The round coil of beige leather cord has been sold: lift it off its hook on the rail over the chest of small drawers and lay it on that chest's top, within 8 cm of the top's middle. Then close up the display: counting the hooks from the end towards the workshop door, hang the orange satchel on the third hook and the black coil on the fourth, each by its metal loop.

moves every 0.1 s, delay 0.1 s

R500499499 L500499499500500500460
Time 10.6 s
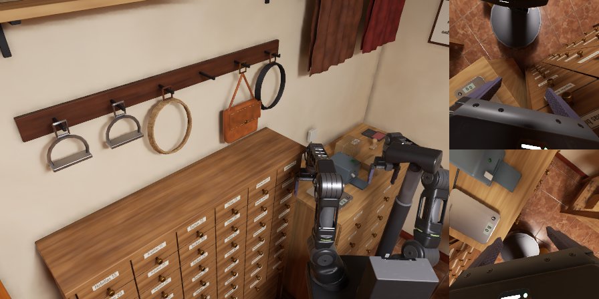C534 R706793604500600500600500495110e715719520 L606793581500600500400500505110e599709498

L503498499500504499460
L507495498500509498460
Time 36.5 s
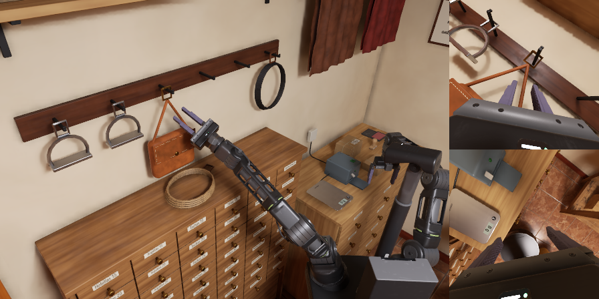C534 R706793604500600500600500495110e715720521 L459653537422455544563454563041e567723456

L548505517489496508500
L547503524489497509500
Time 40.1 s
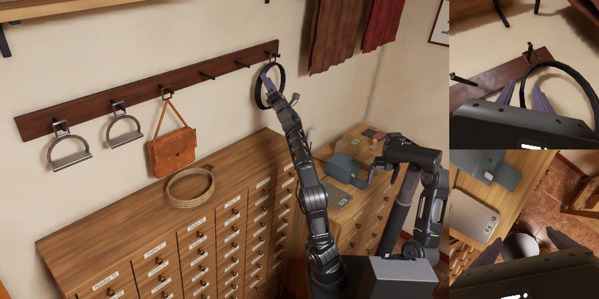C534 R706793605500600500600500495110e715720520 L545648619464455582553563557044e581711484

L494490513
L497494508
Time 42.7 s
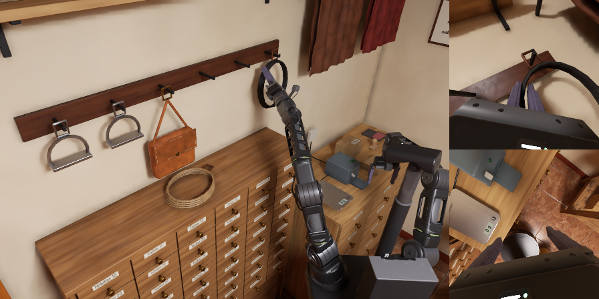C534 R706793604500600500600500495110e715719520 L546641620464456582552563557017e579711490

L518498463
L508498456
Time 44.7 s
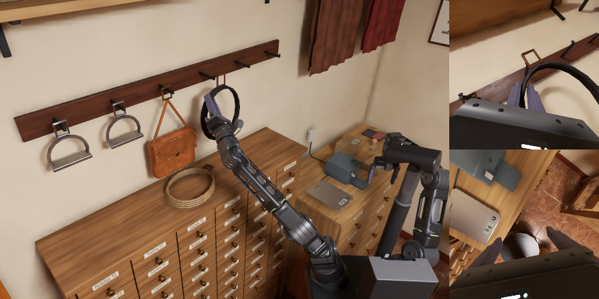C534 R706793604500600500600500495110e715720520 L483641548467454583552564556017e565723459

hold
hold
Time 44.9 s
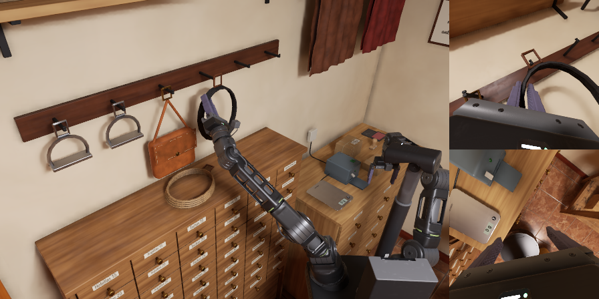C534 R706793604500600500600500495110e715720520 L483641548467454582552564557017e565723459

hold
hold
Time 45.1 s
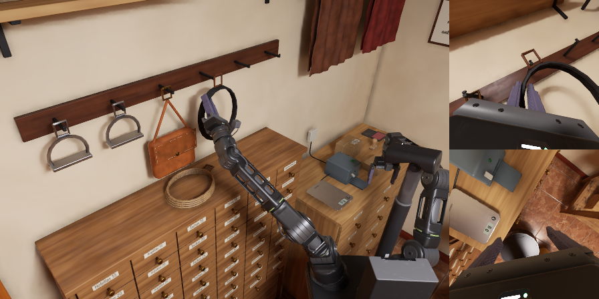C534 R706793604500600500600500495110e715720520 L483641548467454582552564557017e565723459

hold
L503497499
hold
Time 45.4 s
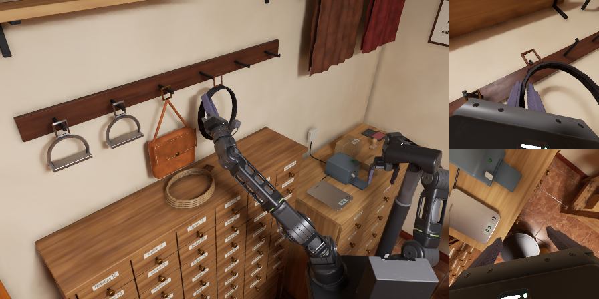C534 R706793604500600500600500495110e715720520 L483641548467454582552564557017e565723459

hold
hold
L498497505
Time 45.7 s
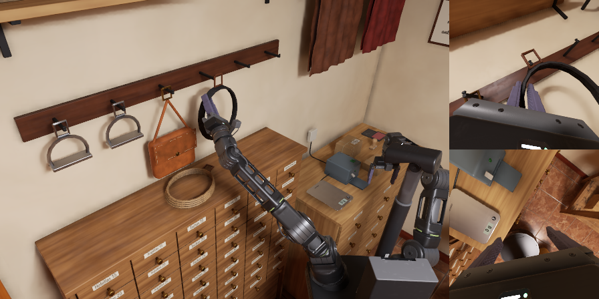C534 R706793604500600500600500495110e715720520 L483641548467454582552564557017e565723459

L493497512
L488498517
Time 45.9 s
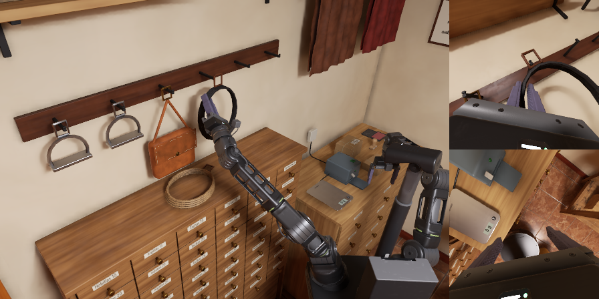C534 R706793604500600500600500495110e715720520 L483641549467454582552564557017e565723460

L485498518
L485499517
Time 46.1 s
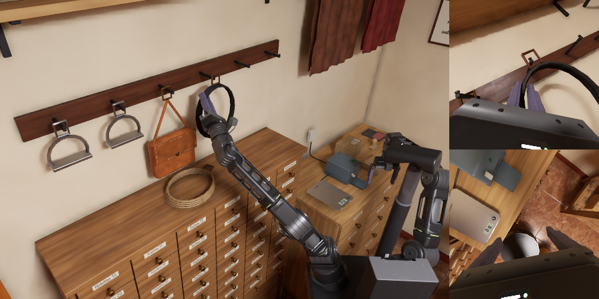C534 R706793604500600500600500495110e715720520 L480641553467454582552564557017e562722465

L487500515
L492503510
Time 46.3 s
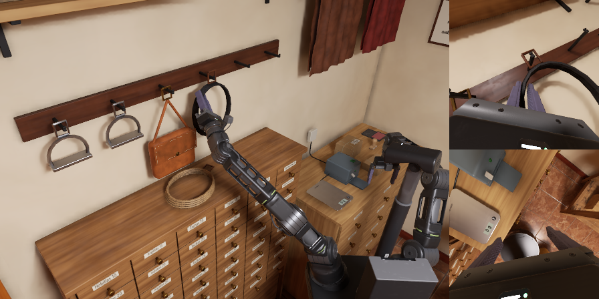C534 R706793605500600500600500495110e715720520 L476641557467454582552564557017e559722470

L496506506
L498507501
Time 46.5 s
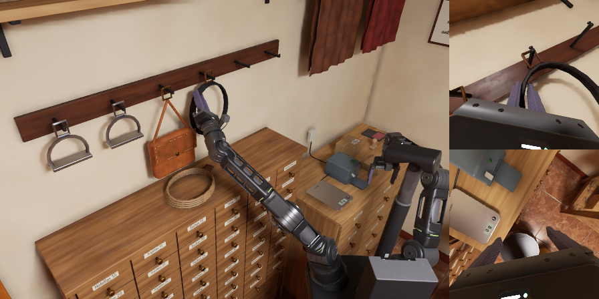C534 R706793605500600500600500495110e715720520 L474642561467454582552564557017e558723473

L500505498
hold
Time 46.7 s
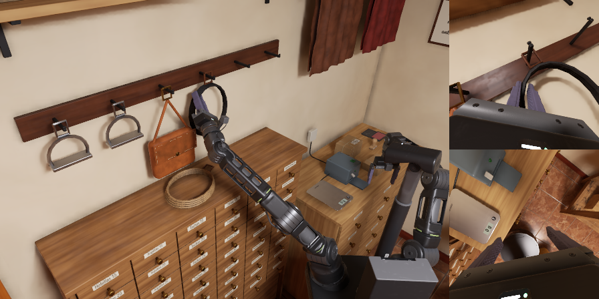C534 R706793604500600500600500495110e715720520 L473644561467454582552564557017e557724472

hold
hold
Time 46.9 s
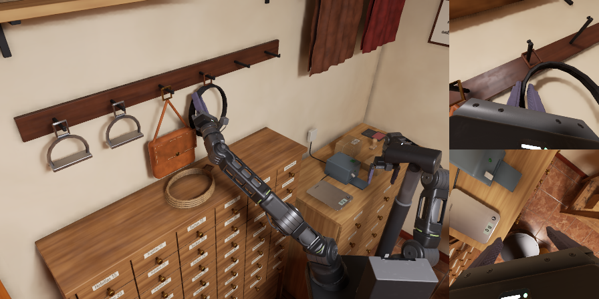C534 R706793604500600500600500495110e715720520 L473645561466454582552564557017e557724471

L502499499500501501523
hold
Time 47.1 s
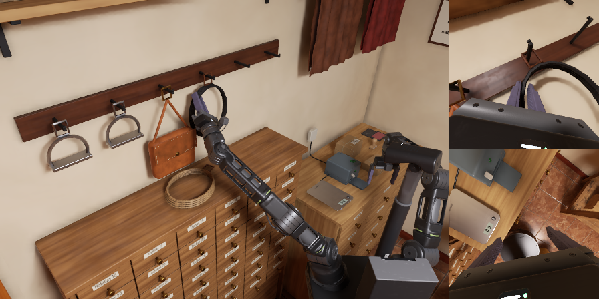C534 R706793604500600500600500495110e715720520 L473645561466454582552564557017e557724471

L502499499500500500500
hold
